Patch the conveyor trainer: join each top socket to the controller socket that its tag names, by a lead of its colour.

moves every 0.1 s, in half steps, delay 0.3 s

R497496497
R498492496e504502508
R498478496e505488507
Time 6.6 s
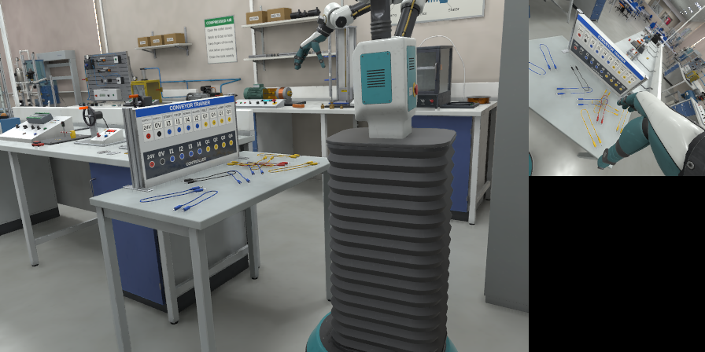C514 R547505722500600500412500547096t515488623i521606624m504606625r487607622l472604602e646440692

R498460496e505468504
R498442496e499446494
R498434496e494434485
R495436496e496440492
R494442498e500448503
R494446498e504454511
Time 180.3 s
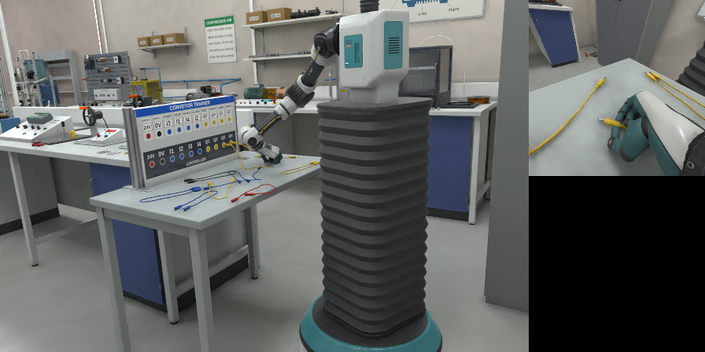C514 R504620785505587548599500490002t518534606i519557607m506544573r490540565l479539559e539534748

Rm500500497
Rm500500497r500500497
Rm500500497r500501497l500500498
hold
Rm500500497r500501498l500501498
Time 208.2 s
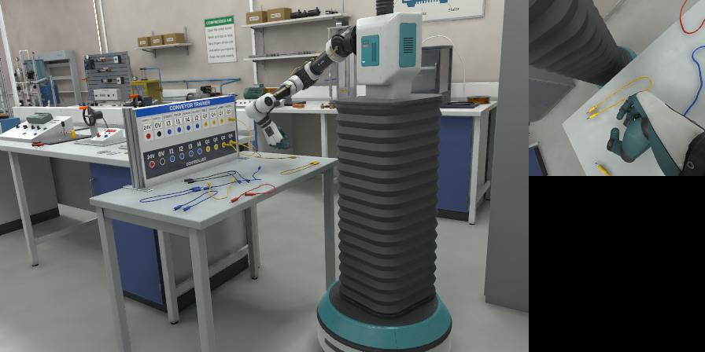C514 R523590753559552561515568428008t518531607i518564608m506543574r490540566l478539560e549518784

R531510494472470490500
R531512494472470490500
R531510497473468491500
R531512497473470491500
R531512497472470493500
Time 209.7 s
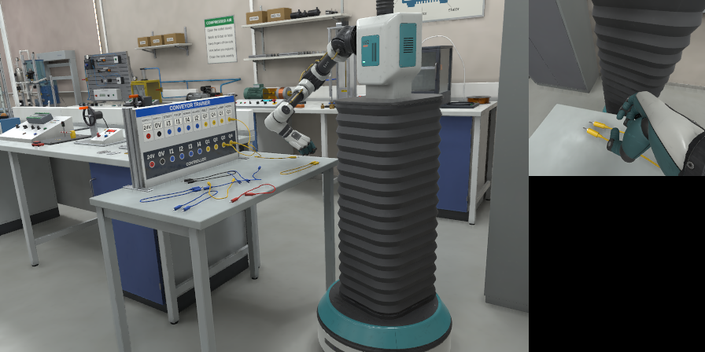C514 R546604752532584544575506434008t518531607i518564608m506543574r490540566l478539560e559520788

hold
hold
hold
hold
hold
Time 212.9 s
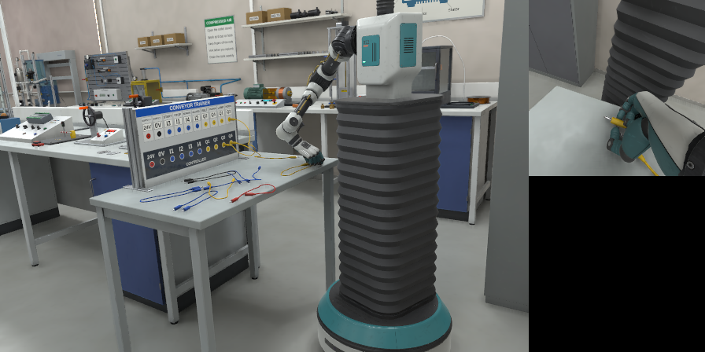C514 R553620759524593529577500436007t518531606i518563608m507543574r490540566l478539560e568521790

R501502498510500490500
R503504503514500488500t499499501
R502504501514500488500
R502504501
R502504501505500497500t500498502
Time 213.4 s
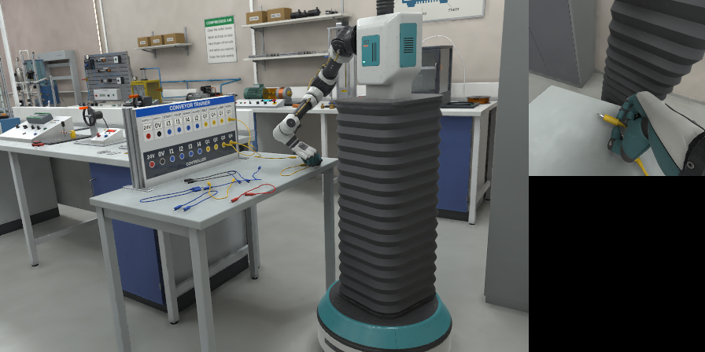C514 R551620757527591532577500436006t517532605i518562607m506544574r490540566l478539560e570527787

hold
Ri499501501
Rt500498503
Rt500503502i500496501
hold
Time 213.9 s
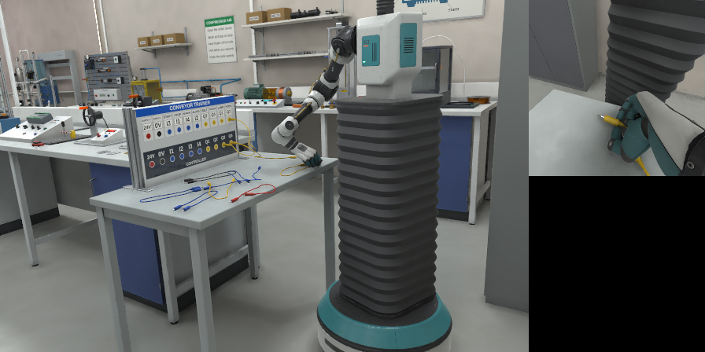C514 R551620757530588537577500436006t517532605i518562607m506544574r490540566l478539560e571532783

Rt500504501
Ri501495500
hold
R503504500t500499499i500498499l501500499
Rt500504497i500495497m500500498r500500498l501501498
Rt501509495i502491495m500500497r500500497l501500497
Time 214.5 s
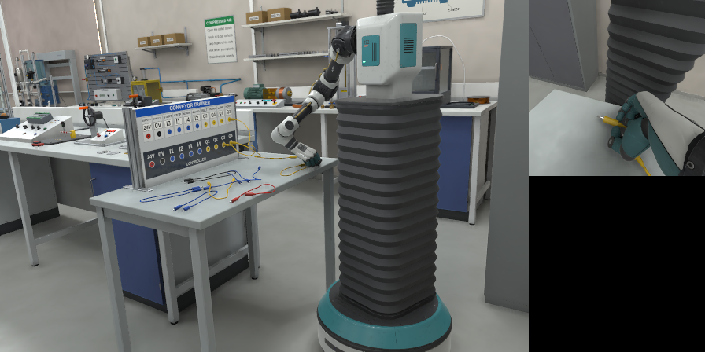C514 R551620757530588537577500436002t518535606i518559608m506544574r490540566l478539560e571532783

Rt501511496m500500497l501500497
Ri502490496m500500497r500500497l501500497
Rt501510496m500500497r500500497
Ri500489495m500500497r500500497l500500498
Rm500500497r500500497l500500498
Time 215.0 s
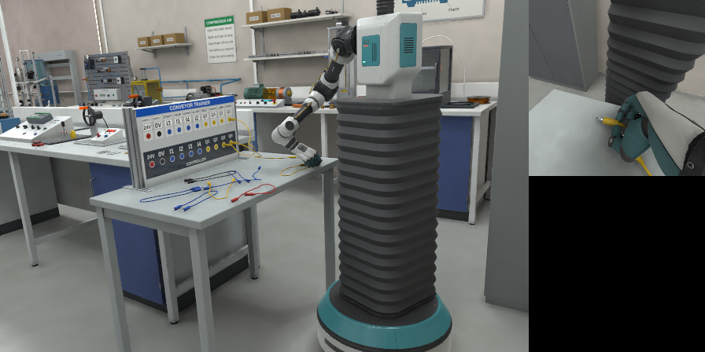C514 R552620757531588537577500436000t518536604i520557606m506544571r490540564l479539557e571533783

hold
Rt501511495m500500497r500501497l500501498
hold
hold
Ri502490495m500501498r499501498l500501499
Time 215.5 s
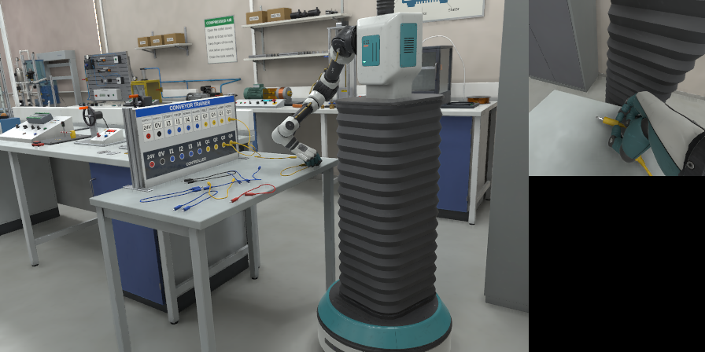C514 R552620758531588537577500436000t518536605i519557607m506544566r491540559l479539554e571533783

hold
R498498499
R498492499t501510495r500502499l500501499
R498480499
R501468498t501508496i501492495
R497452497504502495500t501504499i501496498
R491436498510502488500
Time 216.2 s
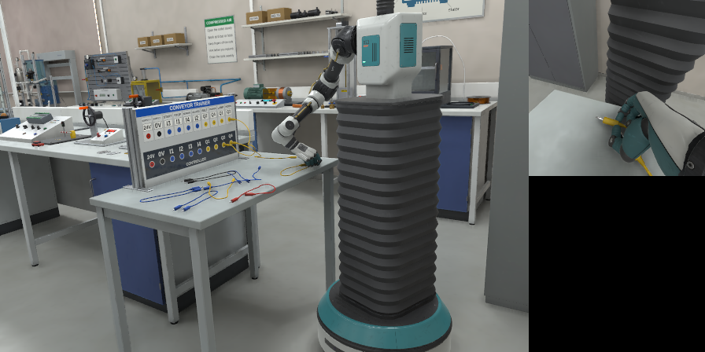C514 R552620758531588537577500436000t518536605i519557607m506545563r490542556l478542551e571532784

R477416497517506483500
R466400498525508482500t501504498
R456400500531516484500t501506497i501494497
R452412499533522488500t501507496i501493496
R452432499533528494500t501508496i501492496
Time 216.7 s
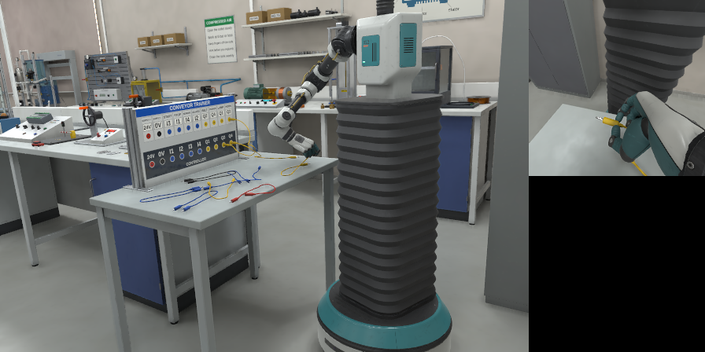C514 R550606758538582543575499434001t518535606i519557607m506545563r490543556l478542551e562521788

R453450501532530498500t501506497i501494497
R458466502529532503500t501504499i501496498
R460474501526534506500
R462484503525534507500
R463490504525534507500
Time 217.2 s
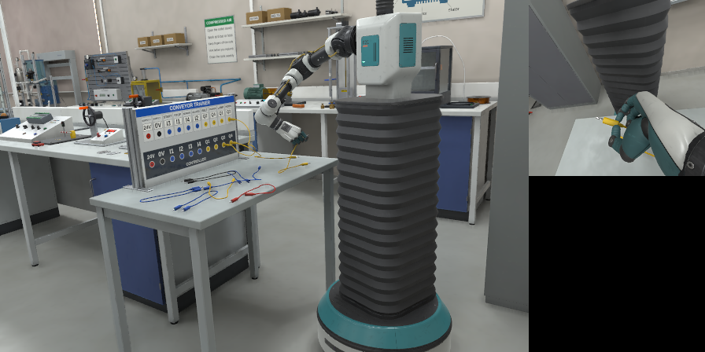C514 R539588759552567553561514422000t518536605i519557607m506545563r490543556l478542551e547506788

R463494504523536506500
R466494504522536508500
R466496504522536508500
R468496505524536509500
R466498504522536508500
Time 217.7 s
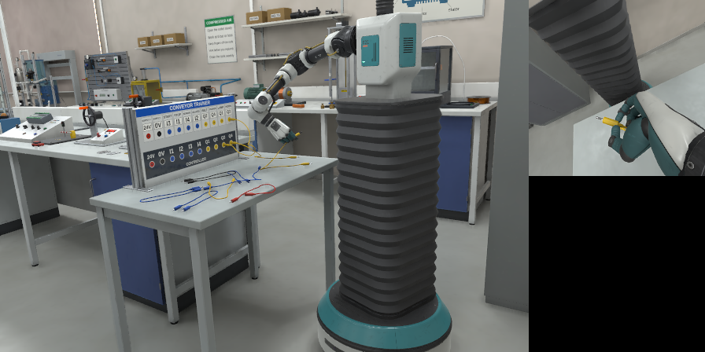C514 R530586759564559549536533413001t518535606i519557607m506545563r490543556l478542551e542500787

R467498506522536508500
R467498506521536506500
R468496505522536508500
R469498503522536505500
R469498503522538505500
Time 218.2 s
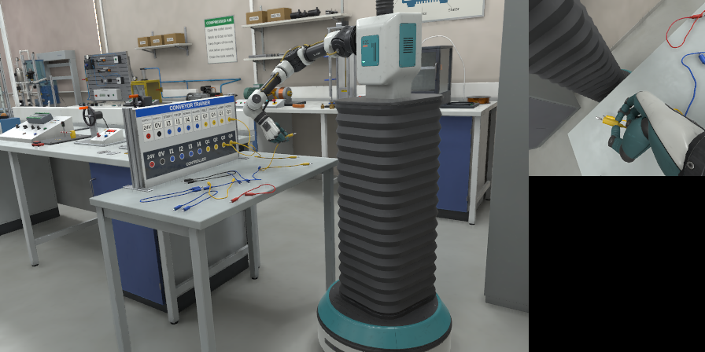C514 R522586760574556539507550414001t518535606i519557607m506545563r490543556l478542551e539496786

R470498502521538506500
R470498499521538506500
R471500495519538505500
R472502490516538505500
R470504489516540505500
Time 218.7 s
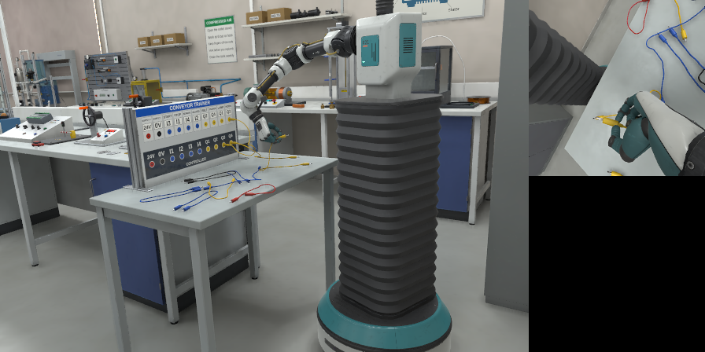C514 R515586761581554525480564426001t518535606i519557607m506545563r490543556l478542551e537493785

R473506486516540505500
R474508481513540506500
R474508479511540506500
R473510476509542508500
R472512475508542506500
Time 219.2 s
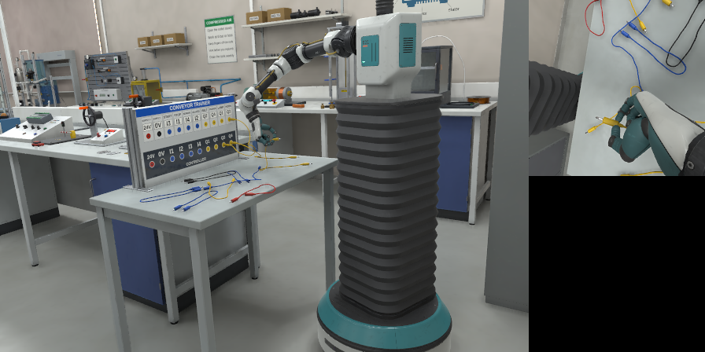C514 R507588758584555505456572446001t518535606i519557607m506545563r490543556l478542551e537493785

R472514475508542506500
R472516475505544507500
R472516477505544507500
R469516481504542508500
R468516482504542508500
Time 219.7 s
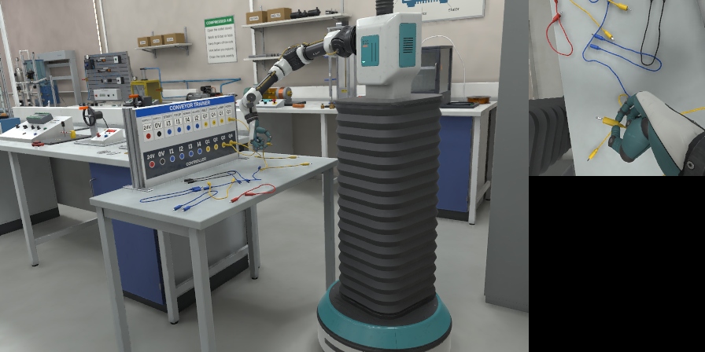C514 R500592752578559481438572469001t518535606i519557607m506545563r490543556l478542551e538494785

R469516485504542508500
R467516486504544508500
R466516488504544508500t500505498i501494498
R468516489501542508500
R469514491501542508500
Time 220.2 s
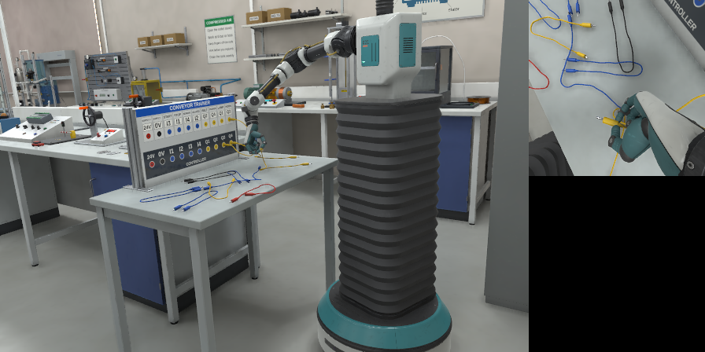C514 R492597747564564457428569495001t518535606i519557607m506545563r490543556l478542551e540497786

R468512492501542508500
R466510491501544508500
R465506490502544510500
R465500490502542510500
R463492491505542509500
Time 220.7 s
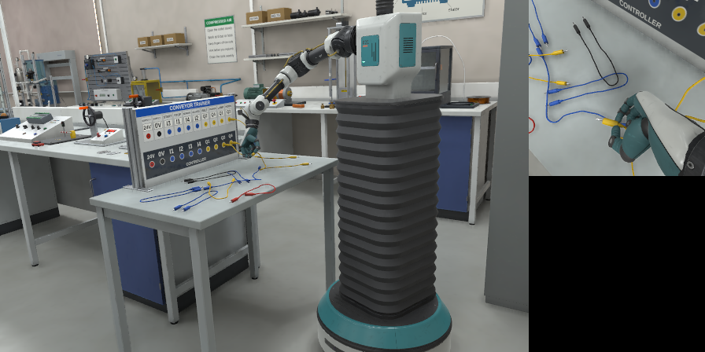C514 R482601744541568440426564522001t518535606i519557608m506545563r490543556l478542551e543502787

R461486491507542511500
R460480496511542512500
R460476501514540514500t501506497i501494497
R464474507517538514500
R469474513519538515500
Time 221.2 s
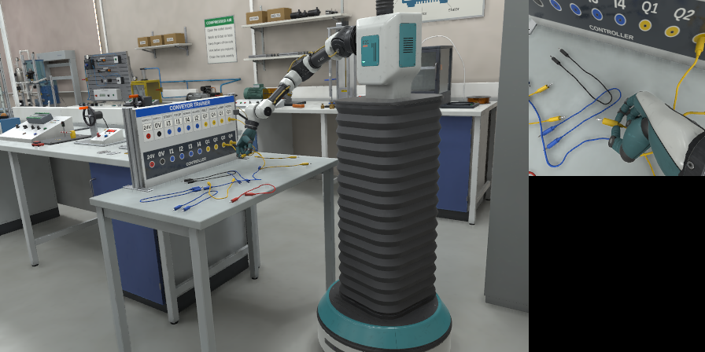C514 R472601742514573433433557548001t518535606i519557608m506545563r490543556l478542551e547507788

R474474520520538514500
R480476525520538514500
R483476527518538512500
R487478528517538514500
R492478529517538514500
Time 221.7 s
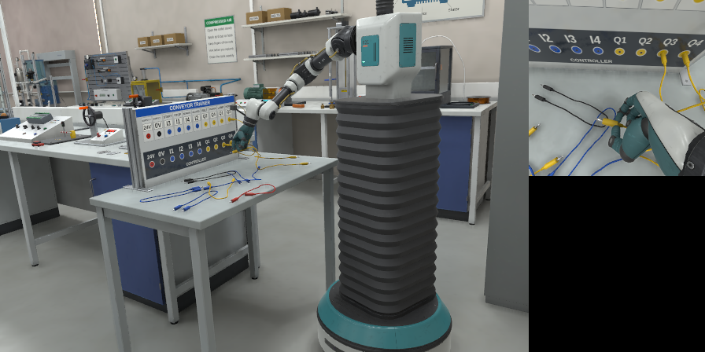C514 R463596746486582444447541574000t518535606i519557608m506545563r490543556l478542551e550512787

R499478527516538513500t501507497i501494496
R503478528514540511500t501508496i501492495
R504480527514540511500
R507486526511540509500
R508490525508542509500t501509496i501491495
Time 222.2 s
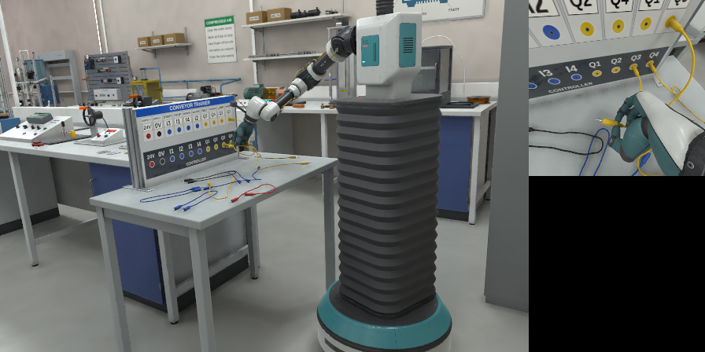C514 R460592754462585464470526592000t518535606i519557608m506545563r490543556l478542551e553519786

R507494523505542507500t501507497i501493496
R504500521503542503500t500506498i501494497
R498506519500542500500
R490512515498542499500t501506498
R480518512494542498500
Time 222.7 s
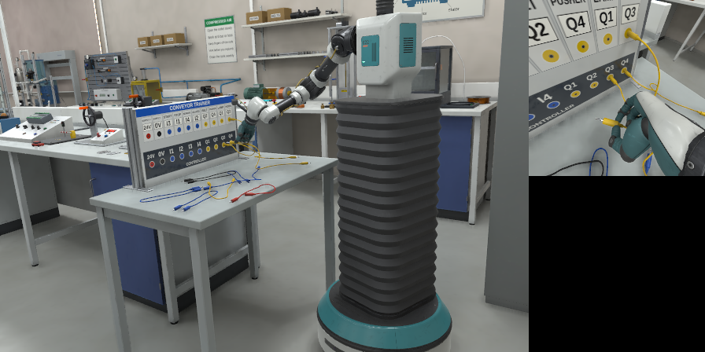C514 R461589761448584485501518598000t517535606i519556608m506545563r490543556l478542551e556529781

R470522509491542495500
R474518507492530494500
R486508502495516496500t501506497
hold
hold
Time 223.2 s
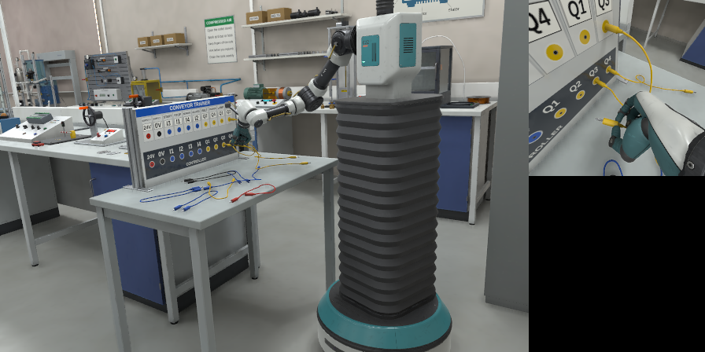C514 R457594765447585500535522591000t517535606i518556608m506545563r490543556l478542551e551541766

hold
hold
hold
hold
R503496500
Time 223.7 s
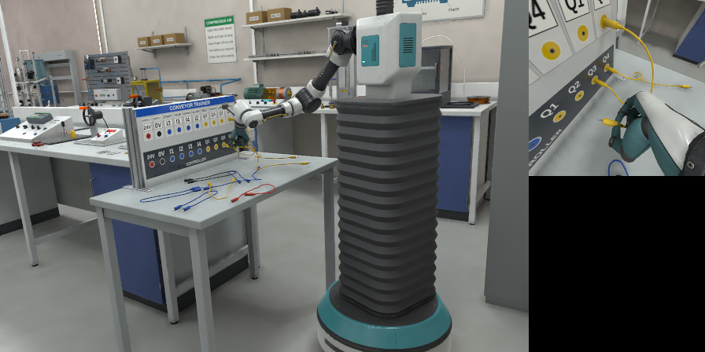C514 R456594765448586501538522590000t517535606i518556608m506545563r490543556l478542551e549543762

hold
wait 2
R484506510497514495500
R470516522493526489500
R469520529492530488500
R480516528494524488500t501507496
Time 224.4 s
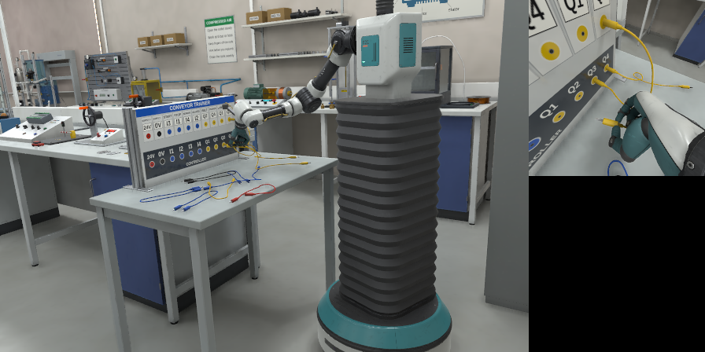C514 R456594766448586501538522590000t517535606i518556608m506545563r490543556l478542551e549543763

R494506521498516493500t501509496i501492496
Rt501506497i501495497
hold
hold
Ri501494497
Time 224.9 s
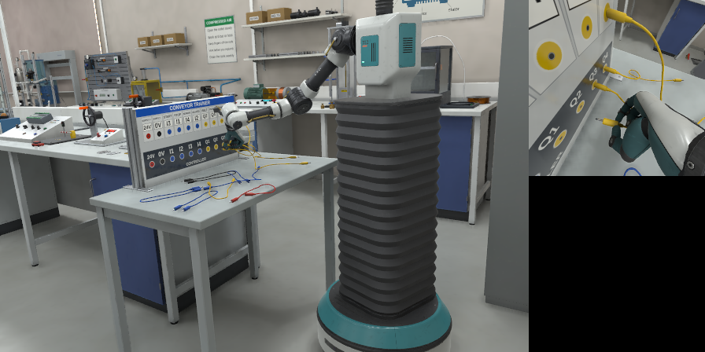C514 R450599772456590506557522579000t517535606i518556608m506545563r490543556l478542551e538542752

R500496500502500501500
R499494504505504507500
R500494510508508512500
R500492513510510513500
R493494515507508511500
R483494517
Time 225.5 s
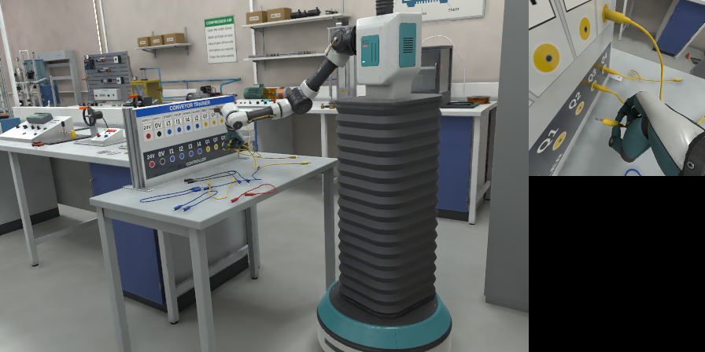C514 R450598773455589507557522579000t517535606i518557608m506545563r490543556l478542551e538542751

R476496520
R477496515
R484496510
hold
hold
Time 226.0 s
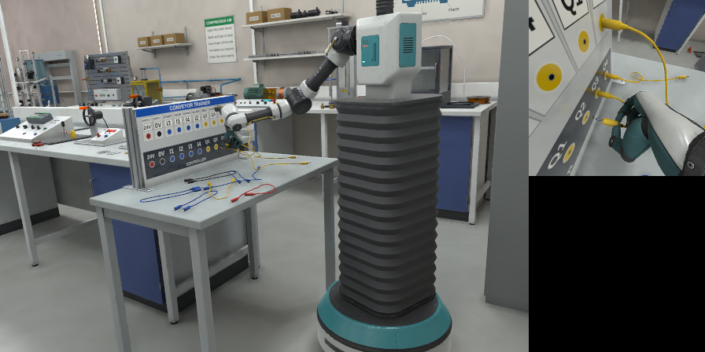C514 R447598777450585514559523577000t517535606i518557608m506545563r490543556l478542551e536542750

hold
hold
hold
R503496500
R501494498
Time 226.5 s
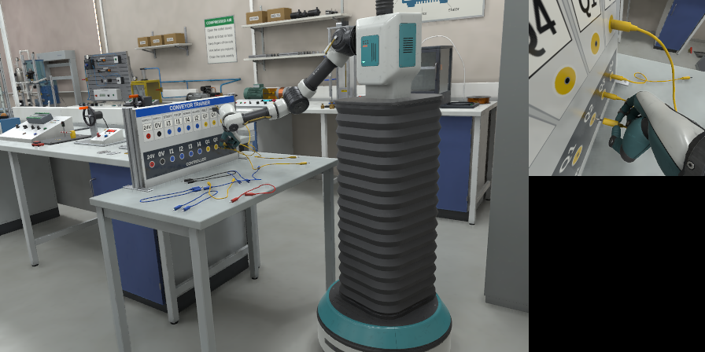C514 R445598778450585513559523577000t517535606i518557608m506545563r490543556l478542551e534541748

R501492496
R500492497
R498494499
R496496502
R495496503
R496496505
hold
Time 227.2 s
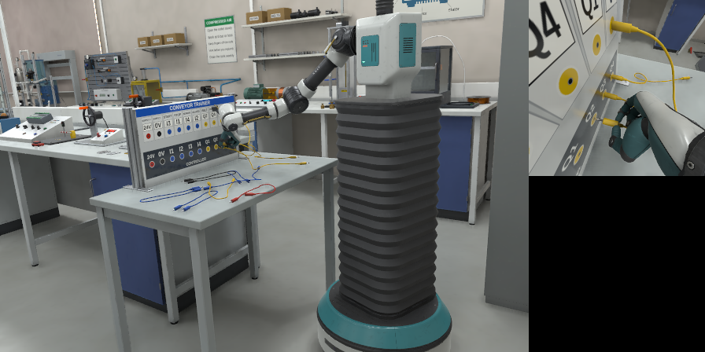C514 R444597778450585514559523577000t517535606i518557608m506545563r490543556l478542551e534541747

hold
hold
hold
hold
R501496498
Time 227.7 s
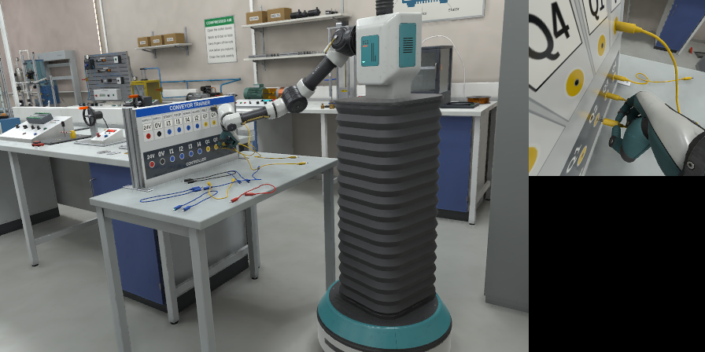C514 R443597779450585514559523577000t517535606i518557608m506545563r490543556l478542551e532540746

R498496499
R496496499
hold
R495496503
R493496505t501507497i501492496
R492494507t502509496i502491495
R493496505t502510495i502490494
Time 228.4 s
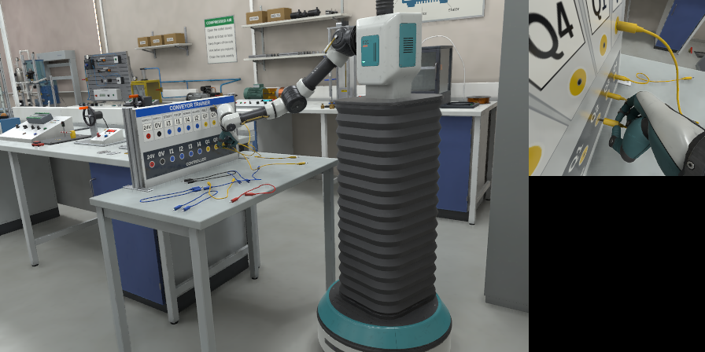C514 R443598779450585514560523577000t517535606i518557608m506545563r490543556l478542551e531540745

R496496502t502511495i502489494
Rt503512494i503488493
hold
hold
R496494502t504519489i504482488r500500501l500500501
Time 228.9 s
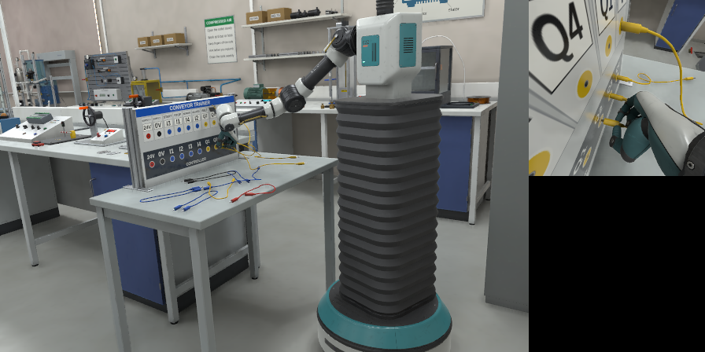C514 R441598780450585514560523577000t516536606i518557608m506545563r490543556l478542551e530539744

Rt505526482i506476481
R492494504i506475480
R489492507r500500499l501500500
R485492509
R484492510
R483492512
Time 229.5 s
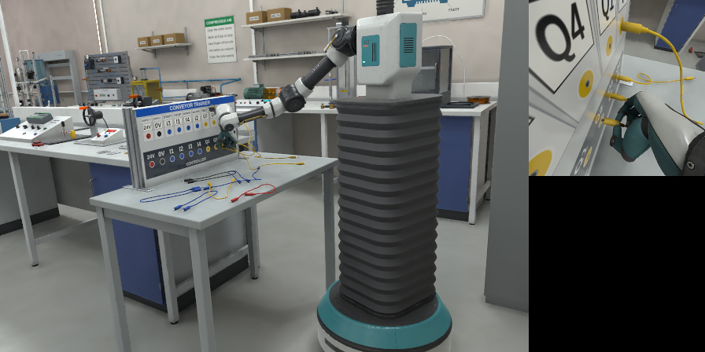C514 R441598780450585514560523577000t516537605i518557608m506545563r490543557l478542552e529538743

R483490512
R483490512
R487492510
hold
hold
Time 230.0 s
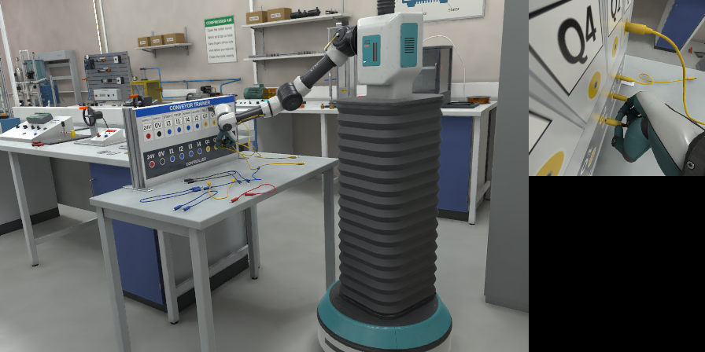C514 R440597781450586514560523577000t513538605i518557608m506545563r490543556l478542551e526536740

hold
R495492506
R500494503
R506494499502498501500
R510496498
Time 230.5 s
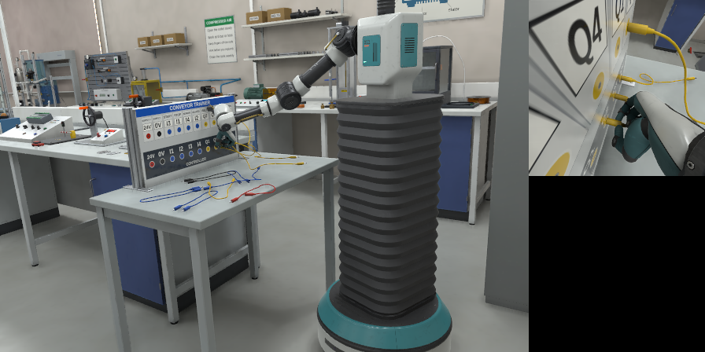C514 R439597781450586514560523577000t513538604i518557608m506545563r490543556l478542551e525535739

hold
R507496498
hold
hold
R506496499t503514492i503486491
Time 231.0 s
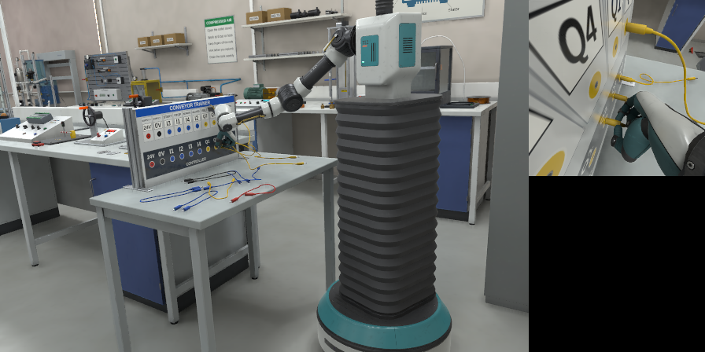C514 R440598781450585514560522577000t515538605i519557608m506545563r490543556l478542551e528538742

Rt499500500i500499500
Rt500498500i500502500
R506496499t500496500i500504500
R506492499t501495500i499507499m500499503r500499502l500499501
R508484499t502494500m500500506r500497503l500500503
R510476498t503495501i500503500m500500506r500498506l500498505
R514470496t502499501m500500506r500499504l500499503
R518466491508502499500i500499500m500499505l501497504
